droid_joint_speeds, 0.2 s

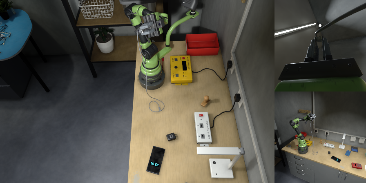R joints -6 -29 115 -139 91 -1, 152 -145 620, 31 -87 38, 51 -19 -84, 14. Camera 731 -630 1265, -47 32 -82, 67 74 -10

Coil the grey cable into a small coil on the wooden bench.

[0.43, 0.00, -0.07, 0.52, -0.10, 0.22, 1.00]
